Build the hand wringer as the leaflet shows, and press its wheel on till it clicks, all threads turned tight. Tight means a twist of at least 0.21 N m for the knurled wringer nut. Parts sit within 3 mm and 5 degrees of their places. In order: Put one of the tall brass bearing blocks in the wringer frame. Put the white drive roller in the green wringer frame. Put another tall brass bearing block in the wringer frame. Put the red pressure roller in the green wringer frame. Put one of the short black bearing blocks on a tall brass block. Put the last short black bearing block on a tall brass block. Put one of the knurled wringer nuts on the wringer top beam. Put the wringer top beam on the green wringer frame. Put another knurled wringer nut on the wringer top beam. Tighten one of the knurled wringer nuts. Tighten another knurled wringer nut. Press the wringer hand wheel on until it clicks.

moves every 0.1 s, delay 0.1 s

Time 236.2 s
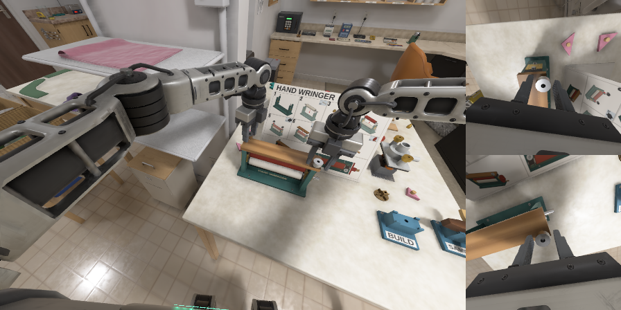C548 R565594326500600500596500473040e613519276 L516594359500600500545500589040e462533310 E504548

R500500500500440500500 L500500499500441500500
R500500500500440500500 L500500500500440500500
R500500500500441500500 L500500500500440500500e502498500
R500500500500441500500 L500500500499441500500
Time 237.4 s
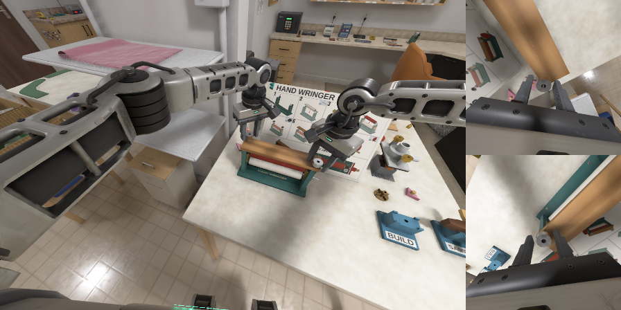C548 R565594326500600500428500569040e613520276 L516594358500600499419500442040e463533310 E504548

R500500500500441500500e500500500 L500500500500440500500e499497500
R500500500500441500500 L500500500500441500500
R500500500500441500500 L500500500501441500500
R500500500500445500480 L500500500500445500481
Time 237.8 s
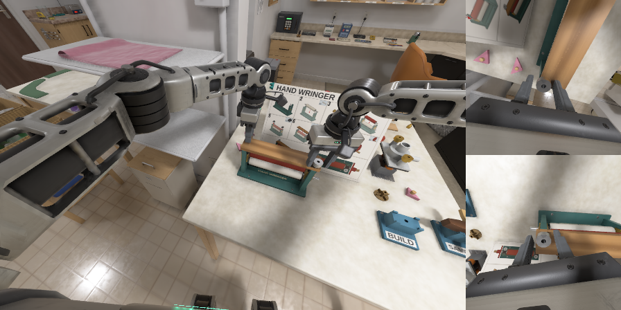C548 R565594326500600500401500488040e613521276 L516595358500600500494500400040e462532310 E504548

R500500500500465500500 L500500500500466500500
R500500500500492500500 L500500500500492500500
R500500500500523500500e499496501 L500500500500523500500e500497500
R500500500500547500500 L500500500500547500500
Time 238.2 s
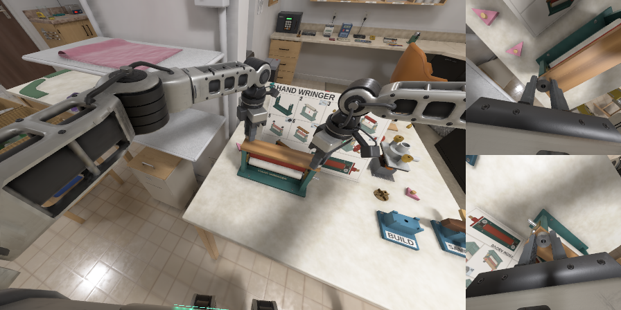C548 R565594326500600501411500454026e613521276 L516595358500600500528500404026e462532310 E504548

R500500500500558500493 L500500500500558500493
R500500500500560500500 L500500500500559500500
R500500500500560500504e499497501 L500500500500559500500e500499500
R500500500500559500500 L500500500500560500500
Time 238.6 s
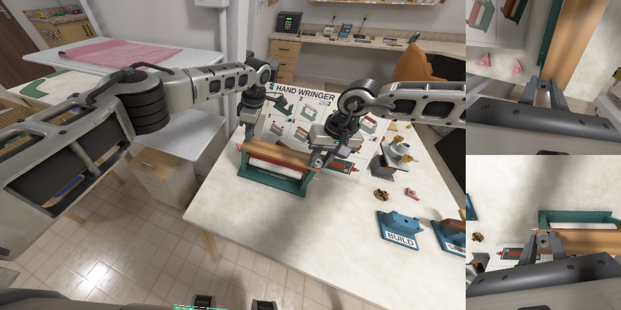C548 R565595326500600500407500536026e613521276 L516595358500600500447500415026e462533310 E504548

R500500500500559500500 L500500500500560500500
R501500500500560500500 L500500500500559500500
R501500500500560500500e499497500 L500500501500559500500e501499499
R501500500500560500500 L500500501500560500500
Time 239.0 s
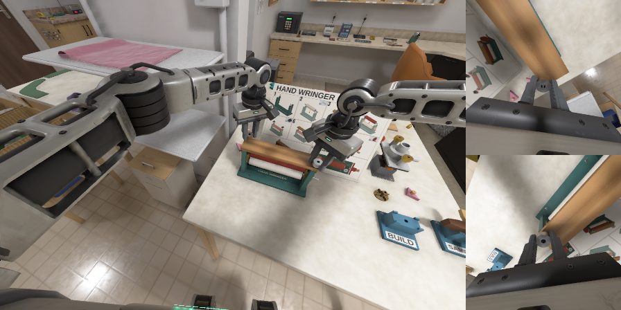C548 R565595326500600500469500595026e613520276 L516595358500600500401500487026e463533310 E504548

R500500499500559500500 L500500501500560500500
R500500499500559500500e500498500 L500500501500559500500
R500500499500559500500 L501500501500559500500
R500500499500560500500 L501500501500560500500
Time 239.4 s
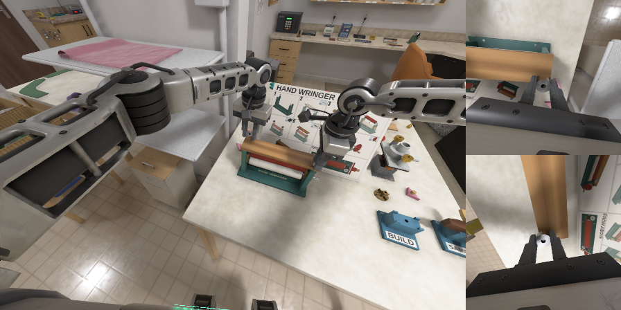C548 R565595326500600500554500584025e613520276 L516595358499600500427500569026e463533310 E504548

R500500499500560500500e499497500 L501500501500560500500e500498499
R500500499500559500500 L501500500500559499500
R500500499500559500500 L501500500500559499500
R500500499500560500500 L501500500500560500500
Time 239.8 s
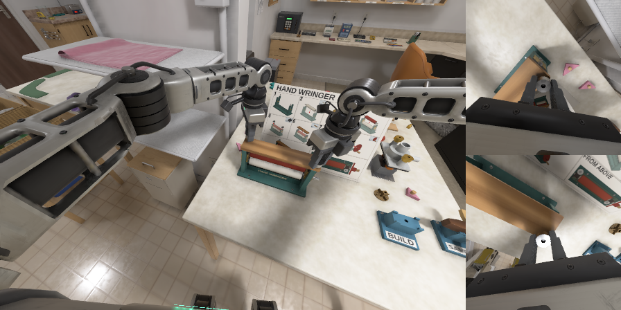C548 R565594326500600500599500511025e613519276 L516595358500600500507500600026e462533310 E504548

R500500499500560500500e499496500 L501500500500560500500e500499499
R500500499500559500500 L501500500500559500500
R500500499500559500500 L501501500500559500500
R500500499500559500500 L501501500500560500500
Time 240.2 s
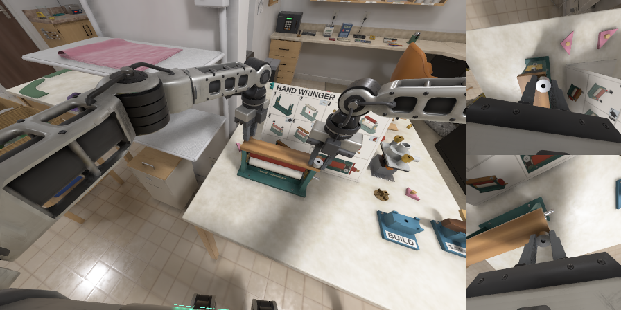C548 R565595326500600500572500430025e612518276 L516595358500600500582500558026e462533310 E504548

R500500499500560500500e499496501 L501501500500560500500e500498501
R500500499500560500500 L501501500500560500500
R500500499500559500500 L501501500500559500500
R500500499500555500500 L500501500500555500500
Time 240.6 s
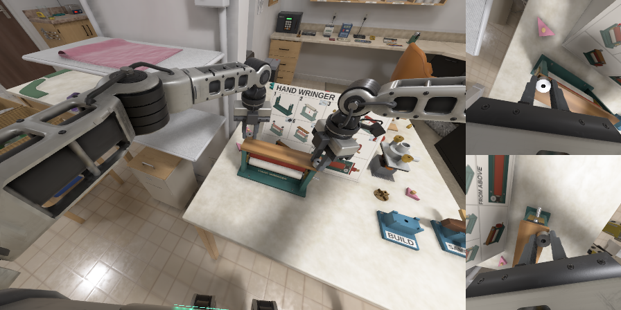C548 R565595326500600500491500400025e612517277 L516595358500600500596500473026e462533310 E504548

R500500499500535500500e498496501 L500500500500535500500
R500500499500513500500 L500500500500513500500
hold
hold
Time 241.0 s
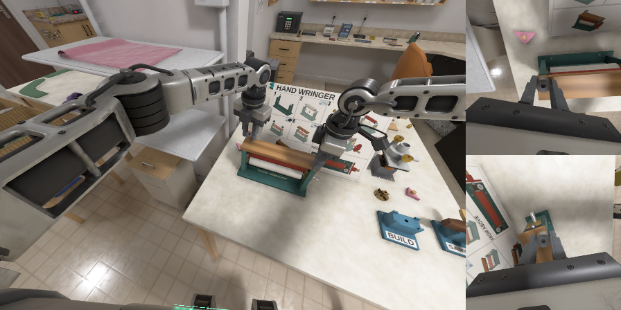C548 R565595326500600500451500413025e612516277 L516595358500600500576500436026e462534310 E504548

R500500499500475500515 L500500500500475500514e501497500
R500500499500450500500 L500500500500451500500
R500500500500440500500 L500500500500442500500
R500500500500440500500 L500501499500441500500
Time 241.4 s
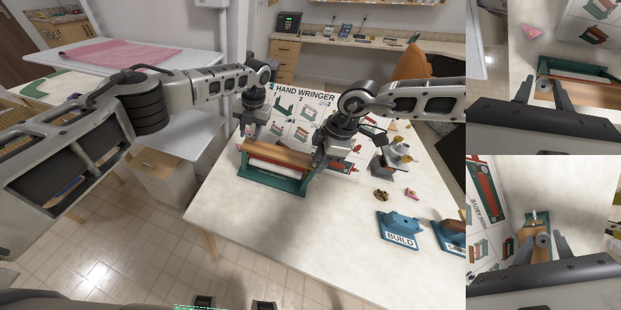C548 R565595326500600500495500400040e612517277 L516595358500600500597500476040e462534310 E504548

R500500500500441500500 L500500500500440500500e502498501
R500500500500441500500 L500500500500440500500
R500500500500441500500e500501500 L500499500500441500500
R500500500500441500500 L500500500500441500500
